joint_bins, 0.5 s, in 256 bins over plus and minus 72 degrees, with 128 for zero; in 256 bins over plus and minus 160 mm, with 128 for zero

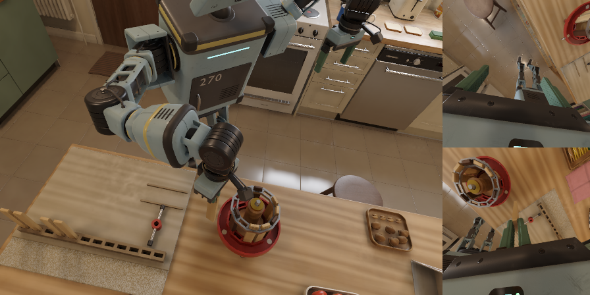R joints 118 40 -90 75 -81 103 10, 542 -288 374, -1 0 -100, 44 -90 0, 9. L joints -2 142 39 108 142 -87 42, 352 250 495, 0 0 -100, 0 -100 0, 110. Torso joints 499. Base. Camera 799 -477 986, -49 36 -79, 50 86 9

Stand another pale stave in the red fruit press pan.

128 98 129 95 127 128 133 0 128 128 128 128 128 128 128 255 128 128 128 128
